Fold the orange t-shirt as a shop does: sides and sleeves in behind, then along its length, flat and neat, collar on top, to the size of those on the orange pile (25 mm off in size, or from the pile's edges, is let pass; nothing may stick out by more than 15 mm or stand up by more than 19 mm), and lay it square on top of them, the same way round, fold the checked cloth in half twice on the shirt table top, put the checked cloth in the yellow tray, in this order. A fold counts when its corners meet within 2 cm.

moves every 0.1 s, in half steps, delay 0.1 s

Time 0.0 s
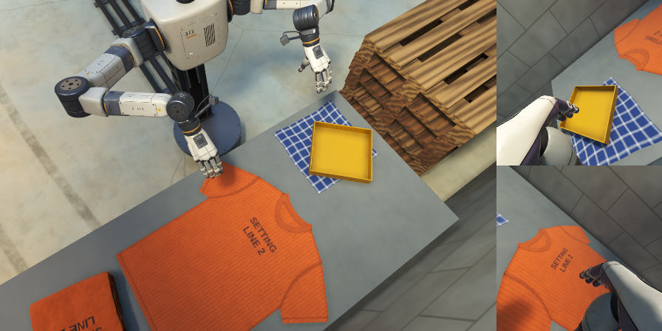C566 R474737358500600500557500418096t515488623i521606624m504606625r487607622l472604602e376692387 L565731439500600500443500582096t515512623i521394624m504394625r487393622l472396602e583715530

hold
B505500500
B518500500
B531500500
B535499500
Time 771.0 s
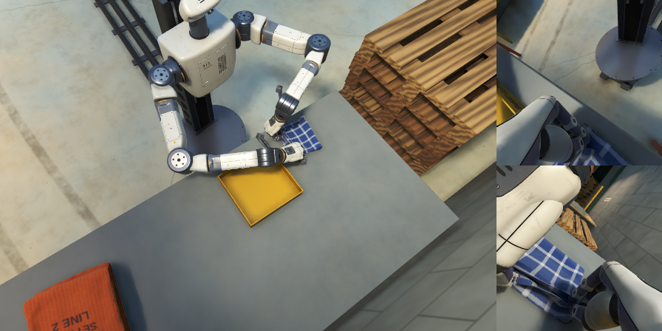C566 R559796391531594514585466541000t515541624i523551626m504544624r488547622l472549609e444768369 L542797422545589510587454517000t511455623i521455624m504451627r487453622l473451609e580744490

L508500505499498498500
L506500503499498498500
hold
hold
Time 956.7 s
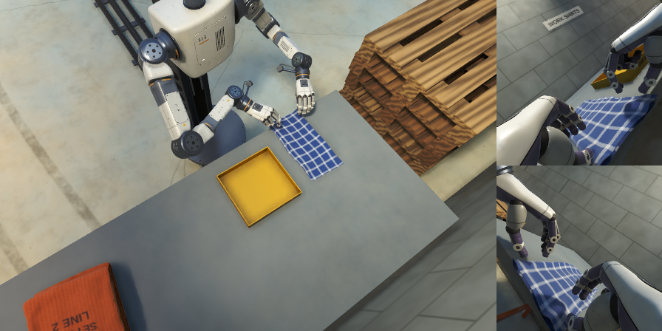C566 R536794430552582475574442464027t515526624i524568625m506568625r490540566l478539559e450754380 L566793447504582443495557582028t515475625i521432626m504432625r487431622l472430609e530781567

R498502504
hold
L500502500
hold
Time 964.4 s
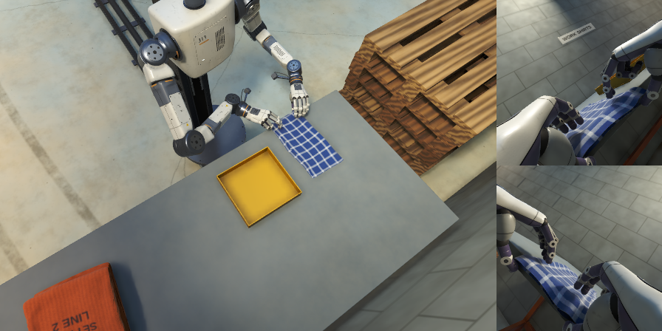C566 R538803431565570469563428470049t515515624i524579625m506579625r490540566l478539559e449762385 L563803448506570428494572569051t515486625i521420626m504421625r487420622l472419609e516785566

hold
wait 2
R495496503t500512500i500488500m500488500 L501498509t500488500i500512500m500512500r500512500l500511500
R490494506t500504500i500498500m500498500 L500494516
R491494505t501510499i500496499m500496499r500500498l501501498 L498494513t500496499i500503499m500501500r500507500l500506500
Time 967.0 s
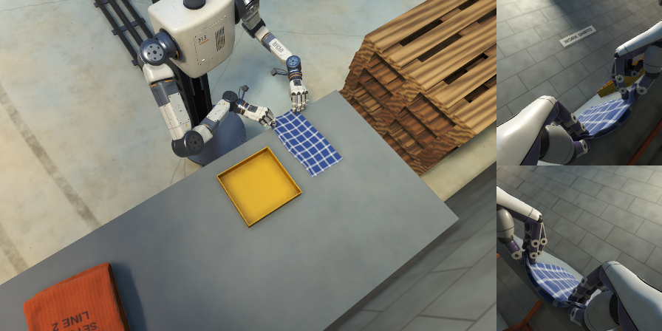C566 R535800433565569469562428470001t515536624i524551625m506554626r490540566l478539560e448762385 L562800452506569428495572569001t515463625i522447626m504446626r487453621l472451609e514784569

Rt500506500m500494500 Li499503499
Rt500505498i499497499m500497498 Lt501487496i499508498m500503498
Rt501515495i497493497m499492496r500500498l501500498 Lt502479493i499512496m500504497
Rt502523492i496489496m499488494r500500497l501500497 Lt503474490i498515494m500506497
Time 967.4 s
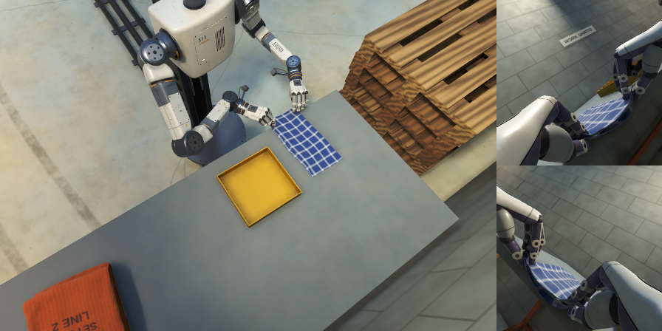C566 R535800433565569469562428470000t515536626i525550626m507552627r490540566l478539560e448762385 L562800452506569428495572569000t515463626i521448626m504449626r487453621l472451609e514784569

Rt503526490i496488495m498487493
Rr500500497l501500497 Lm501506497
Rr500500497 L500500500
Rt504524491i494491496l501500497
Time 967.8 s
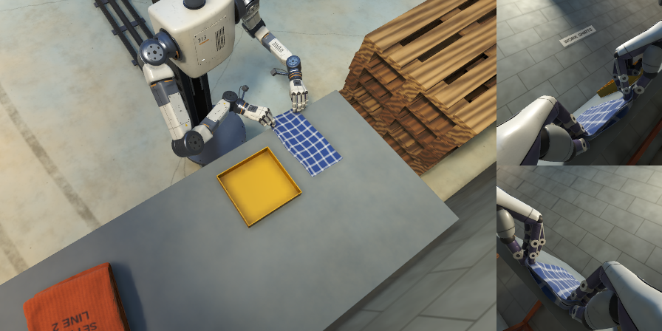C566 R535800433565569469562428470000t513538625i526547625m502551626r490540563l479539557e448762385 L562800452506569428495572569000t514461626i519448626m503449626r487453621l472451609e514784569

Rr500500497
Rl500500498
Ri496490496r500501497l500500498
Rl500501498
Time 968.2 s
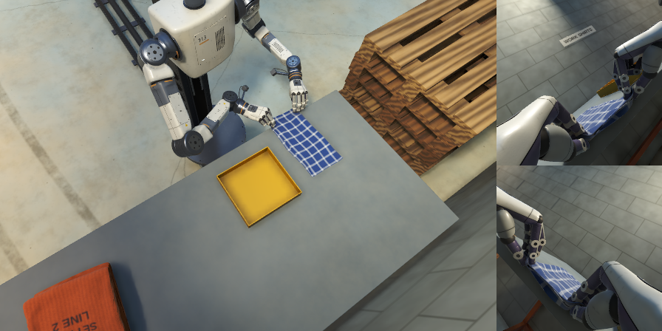C566 R535800433565569469562428470000t512538625i524548625m501551626r490540560l479539554e448762385 L562800452506569428495572569000t514461626i519448626m504449626r487453621l472451609e514784569

Rm504488494
R502498499r499501498l500501499e505492497 L502496499503500501500e514494508
R502492499501500502500l500501499 L502490499e521490511
R503484498502500503500r500501499 L502482496503500501500
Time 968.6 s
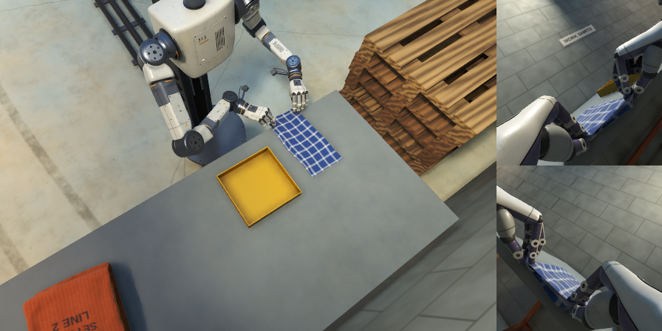C566 R535799433565569469562428470000t514538625i526547625m508551627r490541557l479540552e449762385 L562799452506570429495571570000t514461626i519448626m504449626r487453621l472451609e515783570

R504476495503500505500r500502499l500501499 L503478494505500501500
R505468492504500507500 L504470491507500500500
R508464490502500508500 L507464491509500499500
R510464489503500510500e510472485 L507462489510498501500
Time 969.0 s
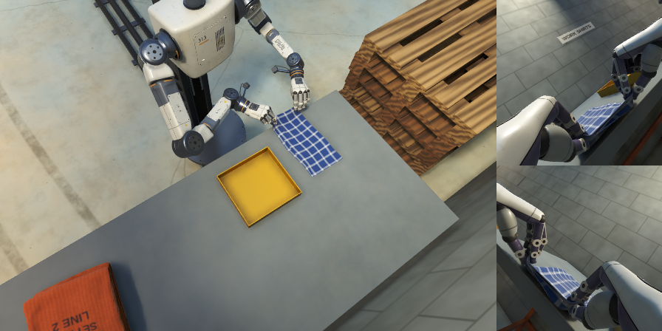C566 R536795432562573471565431468000t514538625i526547625m509551627r490543556l478541551e449759383 L563794451506573432494569572000t514461626i519448626m504449626r487453621l472451609e522780572

R512464488506500510500e510470485 L508462486511498503500
R512466486506502510500e508472486 L511462484511500503500
R511466484506502510500e506472487 L511464484512500500500
R513468483503502510500 L512466481512498500500
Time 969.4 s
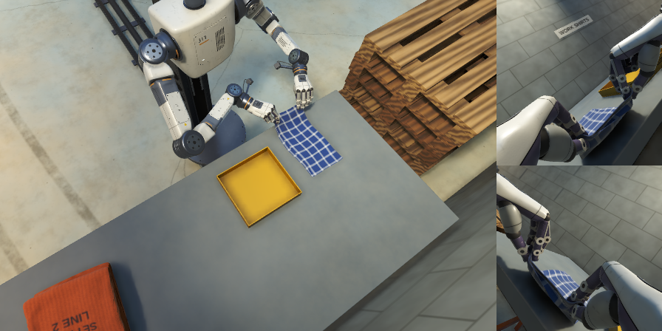C566 R538788429557578473570437466000t514538625i526547625m509551627r490543556l478541551e451754380 L565787448505578437493563578000t514461626i519448626m504449626r487453621l472451609e530778571

R515468482504500511500 L514466480512496500500
R517470481504500511500 L516468479513498502500
R517474478506502510500 L516470476513498502500
R519476477506502510500 L516472476510498501500
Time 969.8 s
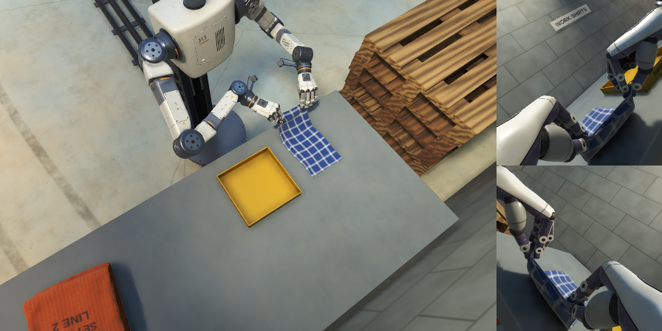C566 R541782426550583475574444463000t514538625i526547625m509551627r490543556l478541551e452748377 L568780444505583444491556583000t514461626i519448626m504449626r487453621l472451609e536779565

R519476477506502510500 L517472474510498501500
R518476475505502509500e507466489 L517474474512500500500
R518478475503502510500e505470488 L519476473512500500500
R521480473504500511500e504472491 L520480472512498500500
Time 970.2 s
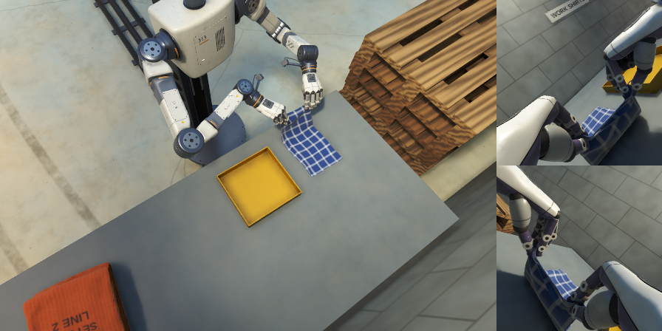C566 R545777421544587478577450460000t514538625i526547625m509551627r490543556l478541551e453743375 L571775439505587451491549587000t514461626i519448626m504449626r487453621l472451609e545779556

R521484473506500510500e502474492 L519480470511498503500
R520486472506502510500 L521482469511498503500
R520488472506502510500 L521484469512498500500
R521488473506502510500 L523488468512500500500
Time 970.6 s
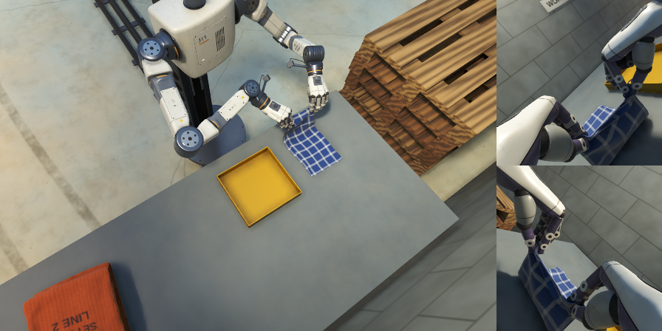C566 R549774415537591481580458458000t515538625i526547625m509551627r490543556l478541551e454737374 L576772433505591458489542590000t514461625i519448626m504449626r487453621l472451609e552778546

R520490472505502509500 L523488468512500500500
R522492471505500509500 L523490468510498501500
R522498471506500510500 L522494466510498501500
R522502471506500510500e508478498 L522498466512500500500
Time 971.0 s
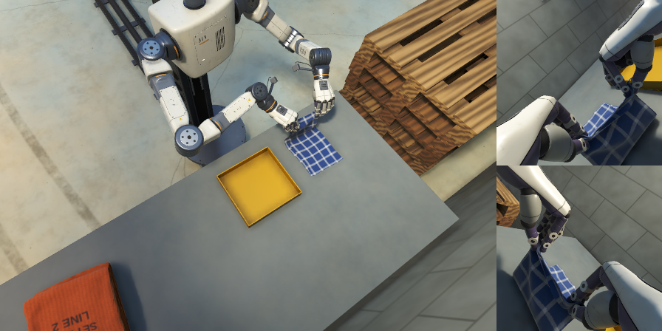C566 R553773410531594484583465456000t515538625i526547625m509551627r490543556l478541551e455734373 L580770427504594466488535593000t514461625i519448626m504449626r487453621l472451609e559775536

R524504470503500510500 L525500467512500500500
R524506470503500510500 L525502467510500501500
R522506471505500509500 L525504467510500501500
R519508470505500509500 L523506468510500501500
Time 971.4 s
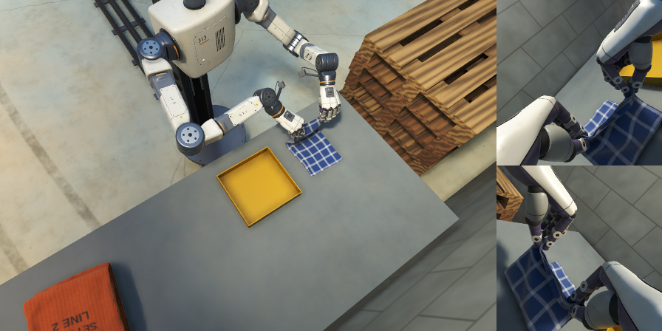C566 R558774404524596487585473454000t515538625i526547625m509551627r490543556l478541551e456731373 L585770420503596473488527595000t514461625i519448626m504449626r487453621l472451609e563771526

R520512472505500509500 L523510468510500501500
R520514472505500509500 L522512471510500501500
R521516473505500509500 L524514470509498499500
R521518473504500507500 L522516471509498499500
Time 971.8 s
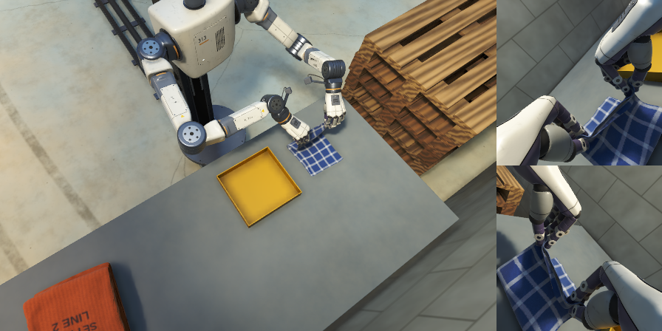C566 R562776398518598491586480453000t515538625i526548625m509551627r490543556l478541551e458730374 L590772414502598480487520597000t514461625i519448626m504449626r487453621l472451609e566768518

R519520473502500508500 L522518471509500499500
R517522474502500508500 L520520472507500500500
R518522475504500507500e513496506 L520520474507500500500
R518524475503500505500 L518524475507500500500
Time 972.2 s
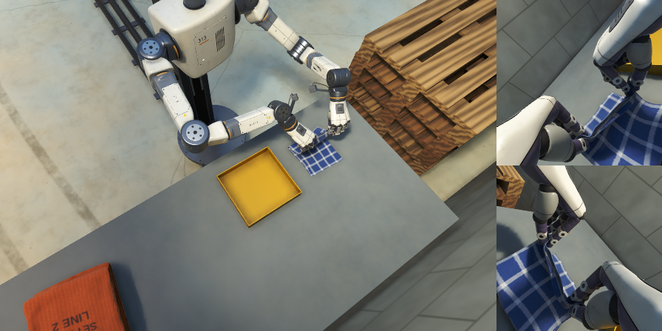C566 R566780393513599493587486453000t515538625i526548625m509551627r490543556l478541551e461730375 L594776408502599486487514598000t514461625i519448626m504449626r487453621l472451609e567765510

R518524475503500505500 L518524475505500501500
R516522479503500505500 L517522478504500500500
R512518481 L514520480504500500500
R508516486499500503500 L510516485
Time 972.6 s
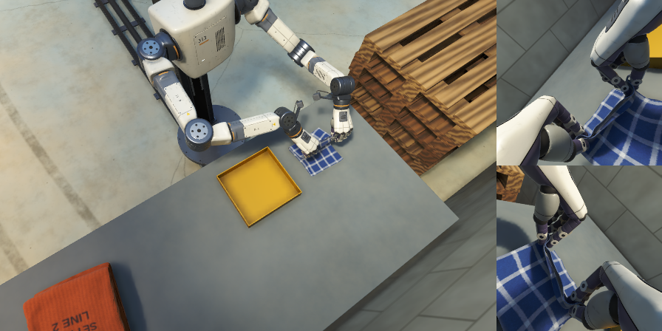C566 R570784389509599496587490453000t515538625i526548625m509551627r490543556l478541551e464730377 L597781404501600490487510599000t514461625i519448626m504449626r487453621l472451609e567764504

R504512491499500503500 L507510489
R502508496 L504506495502500499500
R501504497
hold
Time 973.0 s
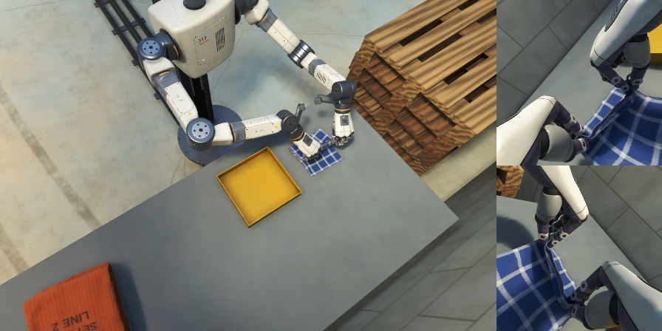C566 R571786387508600496588491453000t515538625i526548625m509551627r490543556l478541551e465731378 L598783402501600492487508599000t514461625i519448626m504449626r487453621l472451609e567763501

hold
R497498502 L499496503
R496494505 L497492506497500499500
R493488509499500498500 L494490510
R492486510 L493488511496500500500
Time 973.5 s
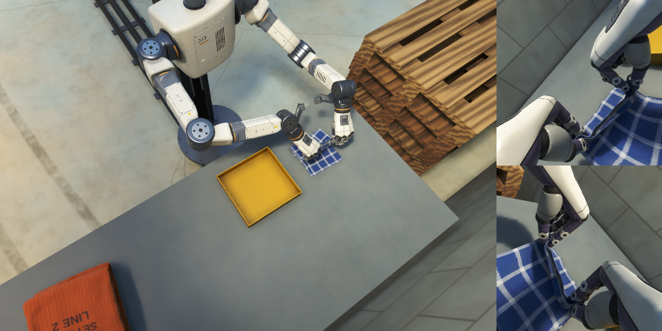C566 R570786388508600496588491453000t515538625i526548625m509551627r490543556l478541551e465731378 L598782402501600491487509599000t514461625i519448626m504449626r487453621l472451609e567763502

R489484513499500498500 L490482515496500500500
R489480516498500497500 L489478516495500499500
R488478519498498497500 L488478519495500499500
R486478520498500497500 L488480519496500500500
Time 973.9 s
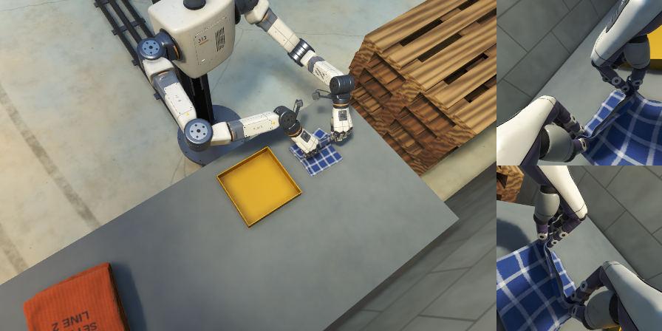C566 R568782390510599495587488452000t515538625i526548625m509551627r490543556l478541551e463730377 L596779405502599488487512598000t514461625i519448626m504449626r487453621l472451609e567764505

R488478519497500495500 L488480519496500500500
R488478519497500495500 L488480519495500499500
R487478517497500495500e488488491 L486480520495500499500
R485478518497500495500 L486480520493500500500
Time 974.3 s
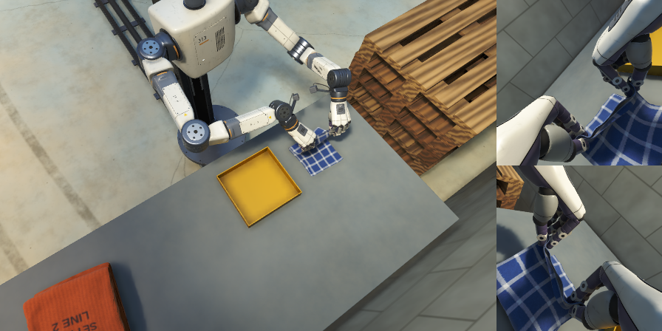C566 R566778394514599493587484453000t515538625i526548625m509551627r490543556l478541551e461729375 L594775409502599484487516598000t514461625i519448626m504449626r487453621l472451609e567765510

R485478518497500495500 L486480520493500500500
R485480518498500497500 L486482520
R485480518498498497500 L486482520496500500500
R486480520498498497500 L486486520496500500500
